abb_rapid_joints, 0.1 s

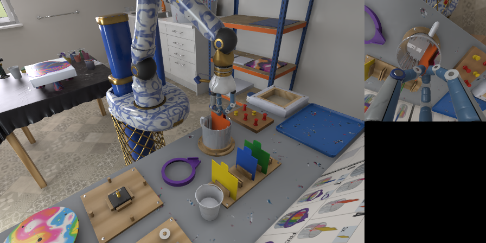R joints -11 14 2 114 -1 53 -74, 441 83 147, -2 0 -100, 6 100 -1, 0, tips 0 -7 145, 5 5 144, -5 5 144. Torso joints 508. Camera 887 -426 570, -66 49 -56, 63 77 -7
MoveAbsJ [-10.6,13.8,2.0,113.9,-0.6,53.4,-73.7], vmax, fine, tool0;
g_MoveTo 0.0;
Set_thumb [0.0,-7.3,145.3];
Set_index [5.3,4.9,144.3];
Set_middle [-4.9,5.0,144.3];
Set_torso [507.9];

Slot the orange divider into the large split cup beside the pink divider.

MoveAbsJ [-10.6,14.5,2.0,114.9,-0.7,51.6,-73.6], vmax, fine, tool0;
g_MoveTo 31.9;
Set_thumb [0.0,18.7,127.3];
Set_index [-22.5,-13.6,117.8];
Set_middle [23.9,-14.0,117.2];
